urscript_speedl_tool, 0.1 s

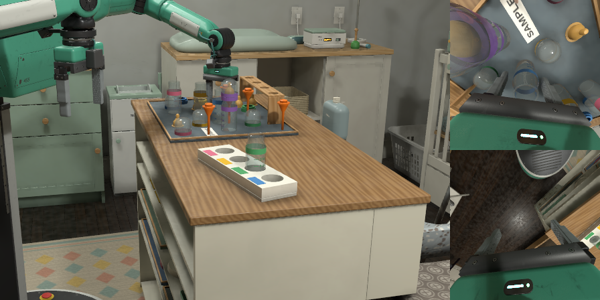R -288 288 1222, 0 100 0, 35 0 94, 110. L -10 461 2014, 0 100 1, -85 0 52, 72. Base. Camera 1385, 0 30 95, 100 -1 0

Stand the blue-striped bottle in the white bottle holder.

speedl(in_tool([0.000, 0.000, 0.000, 0.00, 0.00, 0.00]), a=5) # right
rq_move(0) # right
speedl(in_tool([0.000, 0.000, 0.000, 0.00, 0.00, 0.00]), a=5) # left
rq_move(148) # left
set_base([0.000, 0.000, 0.00])
